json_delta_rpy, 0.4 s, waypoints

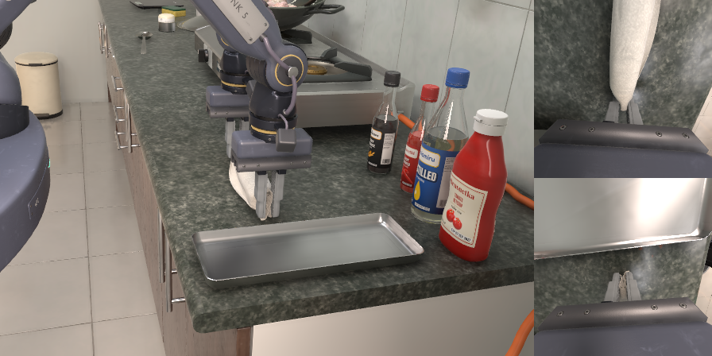R 511 -99 15, 0 0 -100, -100 -5 0, 11. L 503 135 16, 0 0 -100, -100 -5 0, 11. Base. Camera 316 -857 425, 22 88 -42, 97 -22 5

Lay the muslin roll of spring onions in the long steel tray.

{"right": {"position": {"x": 0.6, "y": -0.2, "z": -0.4}, "rotation": {"roll": 0.0, "pitch": 0.1, "yaw": 0.0}}, "left": {"position": {"x": 0.1, "y": 0.0, "z": 0.1}, "grip": 0.06}, "base": {"forward": -0.1, "left": 0.2, "turn_left": 0.0}}
